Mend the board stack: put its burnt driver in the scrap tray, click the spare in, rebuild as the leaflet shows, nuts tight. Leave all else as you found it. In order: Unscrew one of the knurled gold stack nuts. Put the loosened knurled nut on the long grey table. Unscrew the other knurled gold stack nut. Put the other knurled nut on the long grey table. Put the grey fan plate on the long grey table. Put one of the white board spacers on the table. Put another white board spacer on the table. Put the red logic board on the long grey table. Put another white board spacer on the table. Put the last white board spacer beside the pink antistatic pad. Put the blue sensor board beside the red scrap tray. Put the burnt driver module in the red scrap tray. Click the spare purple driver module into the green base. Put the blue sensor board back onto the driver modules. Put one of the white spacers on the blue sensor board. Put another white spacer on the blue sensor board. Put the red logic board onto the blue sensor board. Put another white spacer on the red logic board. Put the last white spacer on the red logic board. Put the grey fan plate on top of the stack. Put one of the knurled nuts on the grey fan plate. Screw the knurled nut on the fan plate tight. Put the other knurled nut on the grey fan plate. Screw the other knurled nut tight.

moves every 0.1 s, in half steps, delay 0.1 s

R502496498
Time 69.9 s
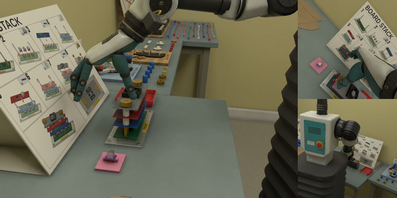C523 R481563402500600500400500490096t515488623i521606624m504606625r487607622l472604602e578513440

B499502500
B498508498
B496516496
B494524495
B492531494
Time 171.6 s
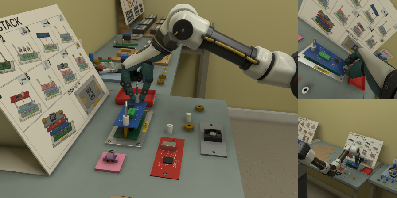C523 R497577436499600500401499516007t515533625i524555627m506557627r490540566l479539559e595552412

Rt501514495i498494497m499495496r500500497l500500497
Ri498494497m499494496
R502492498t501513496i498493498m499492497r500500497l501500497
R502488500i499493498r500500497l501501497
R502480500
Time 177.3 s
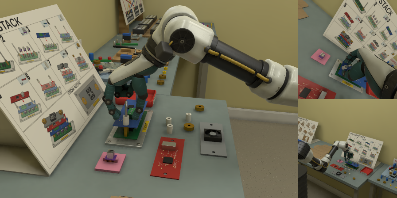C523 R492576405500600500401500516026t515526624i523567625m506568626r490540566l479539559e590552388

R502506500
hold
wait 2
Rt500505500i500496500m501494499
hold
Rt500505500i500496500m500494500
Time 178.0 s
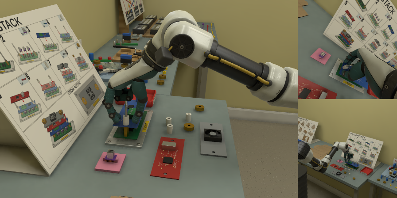C523 R492577405500600500401500516025t515527624i523566625m506567626r490540566l479539559e591553388

Rt500505500i500496500m500495500
Rt500504500i500496500m500495500
Rt500505500i500496500m500495500
Rt500505500i500495500m500495500
Rt499500500i500495500m500499500
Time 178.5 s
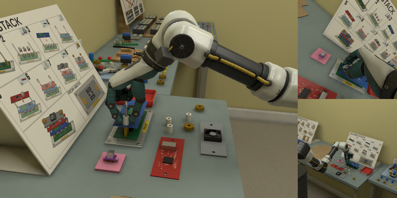C523 R492577405500600500401500516010t515534625i524560625m506558625r490540566l479539559e591553388

Ri500495500m500500499
Ri500495500
Rt500505499i500499500m500498500
Rt501510497i499499499m500496499r500500499l500500499
Rt501513496i499498498m500494498r500500497l501500497
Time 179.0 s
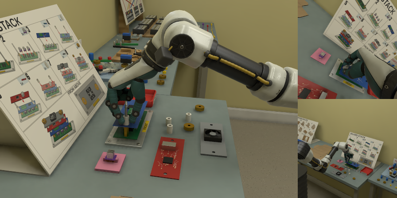C523 R492577405500600500401500516008t515533625i524554626m506557625r490540566l479539559e591553388

Ri499496498
R502492498t501510497r500500497
R502488498r500500497l501501497
R502480498
R502472498t500511497r500500497
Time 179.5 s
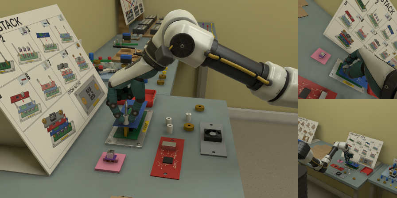C523 R492577405500600500401500516005t516536624i524555625m507557625r490540562l479539556e591553388

R502460498i499495498m499494497r500500497l500500498
R502446498l500500498
R502436498r500501497
R502436498l500501499
R509442486t500512496l500501499
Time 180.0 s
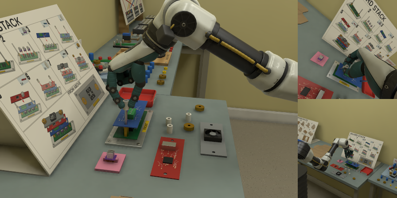C523 R492566405500600500401500516005t516536625i524555625m506556625r491540558l479540552e588550388

R525460464r499501499
R539484443i499495498l500501499
R547516431500500502500t500512496m500493497r499501499
R542548438t500513496i498494498r500502499
R528578459
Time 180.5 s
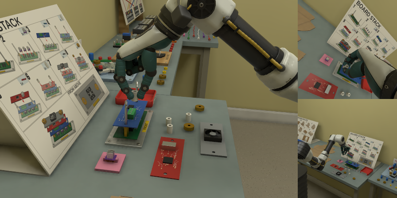C523 R498560395499600500401499516004t516536624i524555625m506556625r490541556l478541551e590552379

R514588481
R507588493500500502500
R504570497
R502552500
R502534498
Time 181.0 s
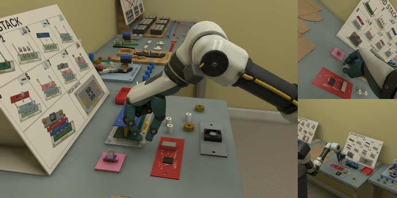C523 R502581389498600500401498516005t516536625i523555625m507556625r490543556l478542551e601560374

R502524498
R502514498
R502506500
R502502500
hold
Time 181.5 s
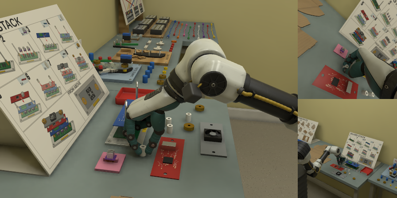C523 R502587389498600500401498516005t516536625i523555625m507556625r490543556l478542551e603561375

hold
hold
Rt500506498i500497499m500496499
R502498498t500499500i500499500m500499500
R502496498t500498500i500502500m500502500
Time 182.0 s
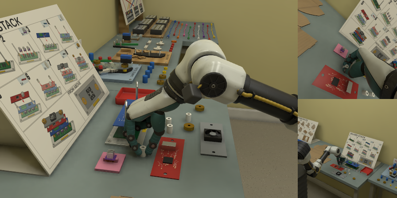C523 R502588389497600500401498516005t516536625i524555625m507557626r490543556l478542551e603561375

R502494498t500496500i500505500m500504500
R502488498t500491500i500511500m500511500r500499502l500499501
R502480498t500489500i500513500m500513500r500497503l501497503
R502470500t500493500i500509500m500508500r500498506l500498505
R502460500i500504500r500499504
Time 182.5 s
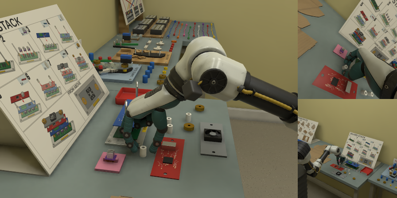C523 R502586389498600500401498516027t516526625i524567625m507568626r490541558l479540553e603561375

R502446498r500500503l500500502
R500432500r500500502l501500502
R498420509502500498500r500500502
R494412522r500500502
R488422543500500498500r500500502l500500502
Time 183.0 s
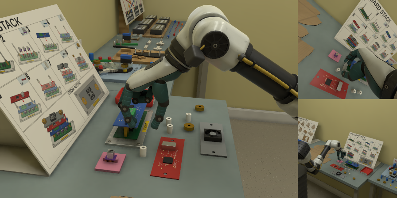C523 R502570391498600501401498516030t516524625i524569625m507569626r490541563l479539557e598557375

R482440563r500500502
R480466580500500498500r500500502l500500502
R478486584
R480502580
R482514563500500500500
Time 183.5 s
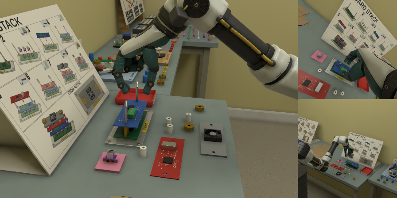C523 R497560409500600500401500516030t516524625i524569625m507569626r490541566l479539559e589551389

R491530535
R498544511
R502552498
R502554498
R502542498
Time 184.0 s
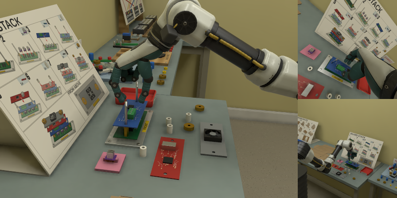C523 R495571416500600500401500516030t516524625i524569625m507569626r490541566l479539559e590552397

R504530497
R502516498
R502508498
hold
hold
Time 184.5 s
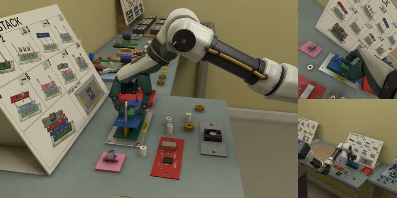C523 R495578416500600500401500516030t516524625i524569625m507569626r490541566l479539559e593554396

R502496500
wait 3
Rt499506500i500495500m500494500
hold
Rt500506500i500495500m500494500
Rt500505500i500495500m500494500
Rt500505500i500495500m500494500
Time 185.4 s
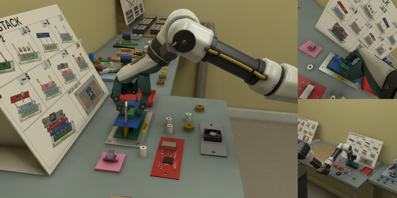C523 R495578416500600500401500516019t515530625i524564625m507563626r490541566l479539559e593554396

Rt500505500i500495500m500494500
Rt500501499i500495500m499499499
Rt500505498i500498499m499496498
Rt501512496i499496498m499494497r500500498l500500499
Rt502519494i498494497m500491496r500500497l501500497
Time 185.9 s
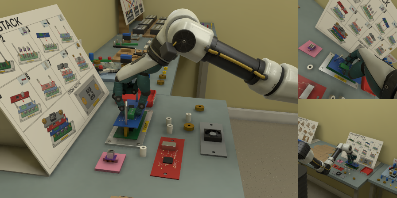C523 R495578416500600500401500516013t515531625i524559626m506560626r490541566l479539559e593554396

R502494498t502520494i498493498m500490496
R502490498r500500497
R502482498i499492497m499490496r500500497l501500498
R502474498t501517494l500500498
R502464498r500500497l500500498
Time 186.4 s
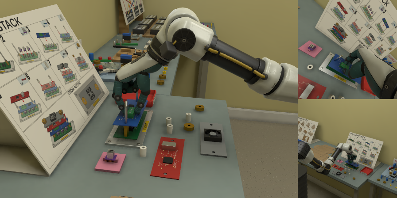C523 R495577416500600500401500516011t515534624i523560625m507560626r490541562l479539556e592554396

R502456498l500500498
R502450498t502518494r500501497l500501498
R504450497
R501448496
R502454498r499501498l500501498
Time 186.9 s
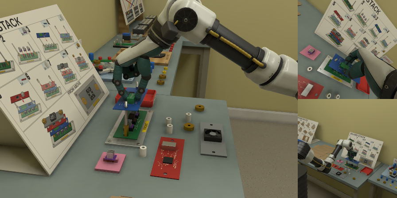C523 R495567416500600500401500516011t515534624i524560625m507560626r491541558l479540553e590551397

R502464498
hold
hold
hold
hold
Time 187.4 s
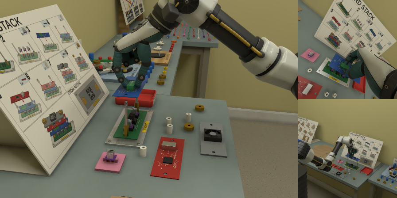C523 R495560416500600500401500516011t515534624i524560625m507560626r490542556l478541551e587549397

R520488516
R538480535502500500500
R554482556
R562490563502500502500
R565500568
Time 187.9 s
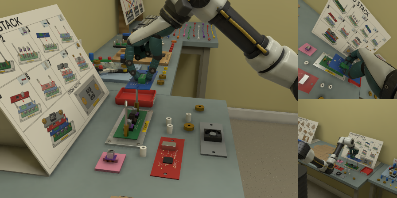C523 R503558424500600501401499516011t515534624i524560625m507560626r490542556l478541551e591551403

R565504566502500500500
R562516563502500500500
R559530559
R547554548502500500500
R531570530
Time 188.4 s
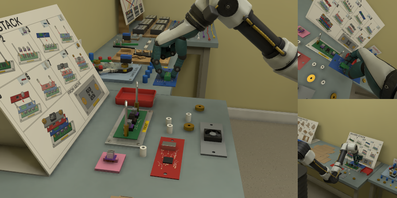C523 R518563441499600503401498516011t515534624i524560625m507560626r490542556l478541551e608556424

R517578515502500500500
R507570505502500502500
R504560499
R504550499
R502534500
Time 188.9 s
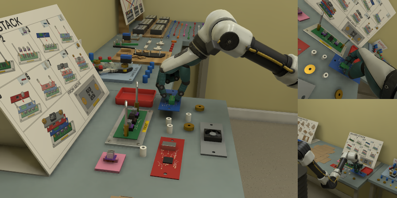C523 R521582444499600504401498516011t515534624i524560625m507560626r490542556l478541551e620561427

R502524498
R500512498
R502508498
hold
hold
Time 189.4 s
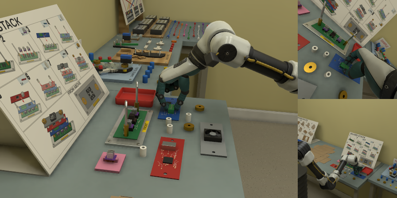C523 R521588444499600504401498516011t515534624i524560625m507560626r490542556l478541551e621562425

hold
R502496498t501509498i499496499m499494498
Rt500499500i500499500m500499500
Rt500498500i500502500m500502500
R502492500t500496500i500504500m500505500
R502488500t500494499i500508500m500509499r500499502l500499502
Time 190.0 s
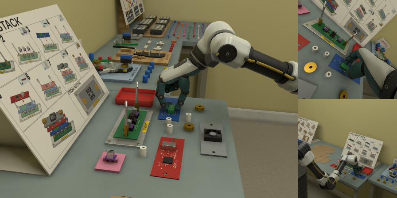C523 R521588444499600504401498516014t515531625i524560625m507560627r490542556l478541551e621562425

R502480498i500507500m500507499r500497503l501498503
R502470498t500497500i500503500m500504499r500499506l500499505
R502460498m500500499
R500442498m500499500r500500503l500500502
R497426495r500500502l500500502
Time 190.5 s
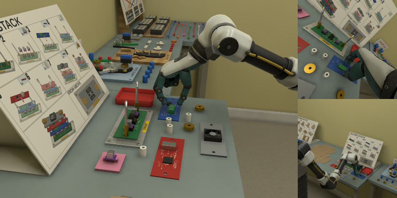C523 R521582444498600504401498516027t515526624i524567625m506568625r490540561l478540556e620561426

R489410484498500498500r500500502
R476406472r500500502
R455424450498500498500r500500502l501500502
R437452433498500498500r500500502
R425476422r500500502
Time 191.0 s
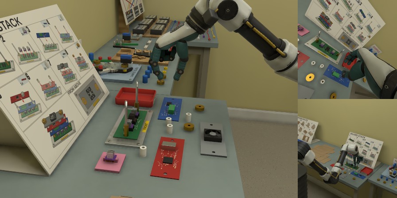C523 R516563439499600503401499516026t515526625i524567625m506567625r490540564l478539558e607556423

R425490424498500500500
R435502430498500500500
R449510443498500500500
R471508467
hold
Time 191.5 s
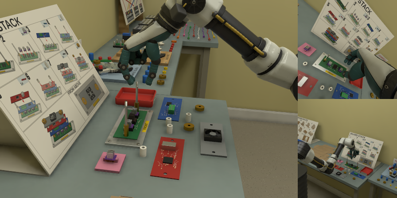C523 R498562421500600500401500516026t515526625i524567625m507567625r490540566l479539559e590550402

hold
hold
hold
hold
Rt500496501i500506502m499496498
Rt500485502i498519503m499484486
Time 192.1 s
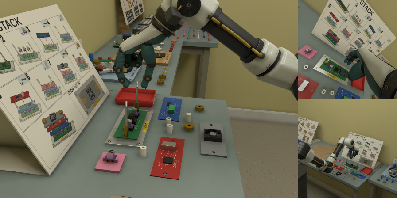C523 R496562420500600500401500516026t515526625i524567625m506567625r490540566l479539559e589550400

Rt500472501i496531501m499479469
R502496498t500467498i495531497m500481458
Rt501475496i494521495m501492465
Ri495509497m501497483
Rm500499494
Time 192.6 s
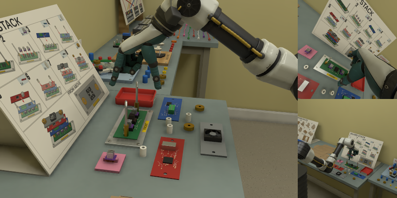C523 R496562420500600500401500516067t515491624i517602625m506543579r490540566l479539559e589550400

Rm500500496
hold
hold
hold
R496498499t500513502i500494502
R488502500t500517502i500489502
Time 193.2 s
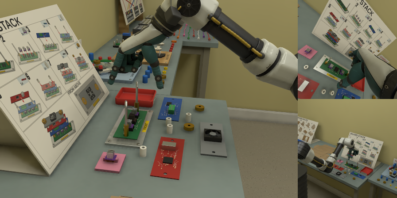C523 R496562420500600500401500516072t515488623i515605624m506543574r490540566l479539559e589550400

R490518500t500516501i500488501
R498538498t500511500i500489500
R502552498t500511499i500491499
R502552498t499514500i499489500
R504552499t500514500i500488500
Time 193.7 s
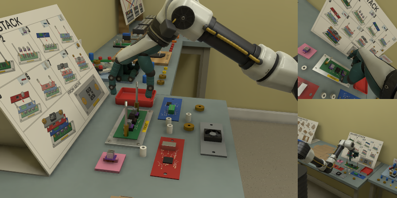C523 R494569420500600500401500516043t516508624i515589625m506543574r490540566l479539559e590551400

R504550499t500511500i500488500
R502540498t500509500i500488500
R502526498t500499500i500494500
R502516498t500503499i500495499m500500499r500500499
R502510498t500502500i500495500m500500501r500501500
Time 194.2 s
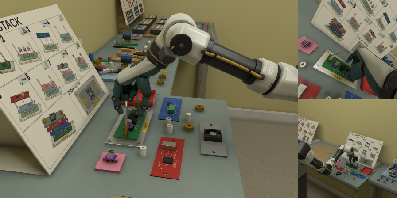C523 R494581421500600500401500516019t515524624i515572626m506543574r490540566l479539559e593554399

R502502498t500504499i500495499m500501500
Rt500509498i501490498m500500498r500500498l500500498
Rt500501500i500498500m500501500r500499500l500500501
Rt500506499i500494499m500500499r500500499l500500499
Rt500497501i500503501m500500502r500500501l500500501
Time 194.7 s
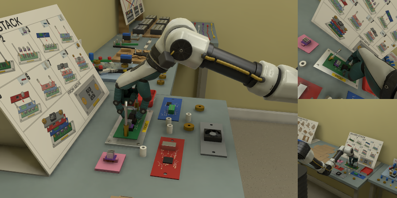C523 R494583420500600500401500516009t515530623i516564624m506544573r490540565l479539558e594554399

Rt500501501i500499501
Rt500501501i500499501r500500501
Rt500503501
Rt500504500i500495500
Rt500504500i500496500
Rt500505500i500495500
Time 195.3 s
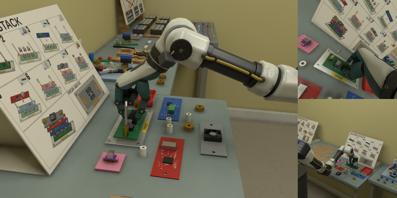C523 R494583420500600500401500516007t515532624i516562625m506544574r490540566l478539559e594554399

Ri501495500
Rt500501500i500498500
Rt500505498i501495498m500500499r500500499
Rt500510496i501490496m500500497r500500497l501500498
Rt501513495i502487495
Ri502488496m500500497r500500497l501501497
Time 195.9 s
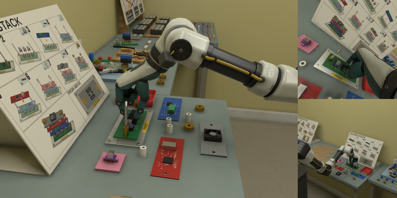C523 R494583421500600500401500516002t515535624i516558625m506544573r490540564l479539558e594554399

R502488498m500500497r500500497
R502482498m500500497l500500498
R502476498m500500497r500500497l500500498
R504468499
R522454499i502487495m500500497r500501497l500501498
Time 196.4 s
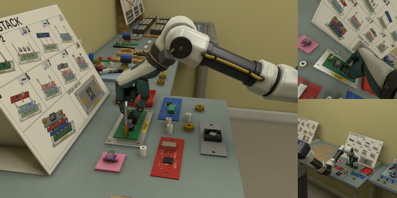C523 R494581421500600500401500516001t515535624i516558625m506544568r490540560l479540555e594554399

R544454505
R559450527m500500497r500501498l500501498
R559452551
R552466573i502488496m500500497r500501498l500501498
R539484588
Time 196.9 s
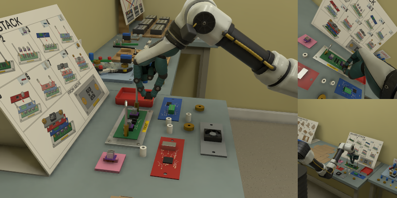C523 R506569428499600500401499516001t515535624i516558625m507544565r490541557l478541552e599557406

R520500596
R503514595m500501499r499501499
R484526589
R467532580
R455536560
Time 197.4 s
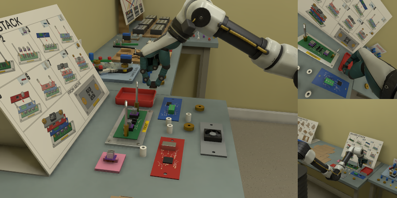C523 R507573451500600500401500516002t515535624i516558625m507545563r490542556l478542551e604552425

R450532537
R466520513
hold
hold
hold
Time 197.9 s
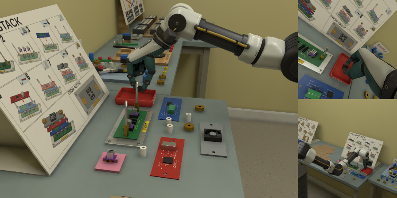C523 R499579459500600500401500516002t515535624i516558625m507545563r490542556l478542551e595545425

R502508498
R502518498
R502524498
R502520498t502512497r500501500
R504516497
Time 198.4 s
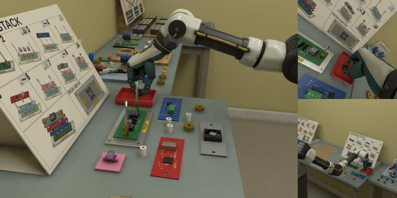C523 R499583459500600500401500516002t515535624i516558625m507545563r490542556l478542551e596546424

R504508497
R502502498
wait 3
Rt501506498i501494498
R502498498t500501500i500499500
R502496498t500498500i500502500
R502492498t500496500i499504500
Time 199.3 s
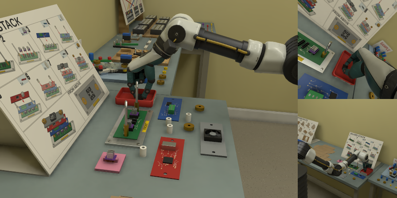C523 R499586459500600500401500516002t516534624i516558626m507545563r490543556l478542551e596546424

R504488497t500492500i499508500m500500502r500499502l500499501
R502480500i499508500m500497504r500497503l501498505
R504470499i500505500m500500505r500499505l500499503
R501460494t500499500m500498505r500499503l501498506
R500456469m500500507r500500502
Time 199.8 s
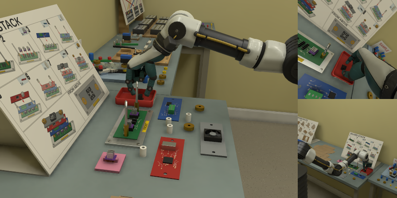C523 R499583459500600500401500516014t515526624i515567626m507543566r490541559l478540554e596546424

R498456441r500501504
R496458413m500501504r500501504l500500502
R495456397
R493458387m499500501r500500502
R494464389r500499501
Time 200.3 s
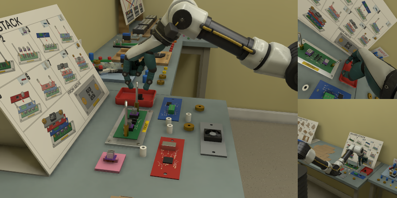C523 R498572443499600500401499516014t515527624i516567626m507543573r490542564l478539559e594549416

R492468389
R491470387m500500501r500499501
R489474386i499500500
R486480384
R485490387
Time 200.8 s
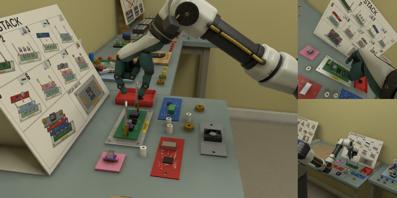C523 R495565414499600500401499516014t515527624i516567626m506543574r490541566l478539559e589551395

R483500385500498500500
R477518390
R476536403
R476556431
R477562460500500500500
